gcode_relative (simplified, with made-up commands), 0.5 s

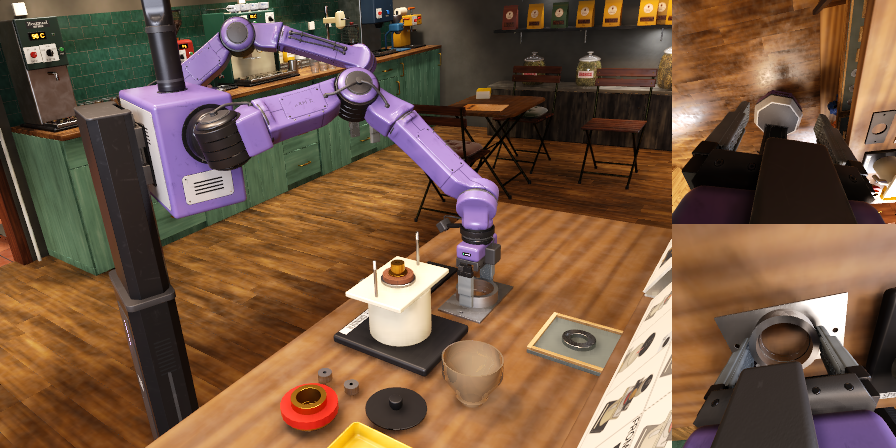R 480 -525 22, 1 0 -100, -94 -34 0, 88. L 586 36 254, 0 0 -100, 0 -100 0, 94. Base. Camera -288 -1295 633, 46 81 -38, 85 -52 -8

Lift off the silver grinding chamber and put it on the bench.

T1 G91 G1 X-0.4 Y-0.2 Z-0.9 A0.1 B0.0 C0.0 S94.0
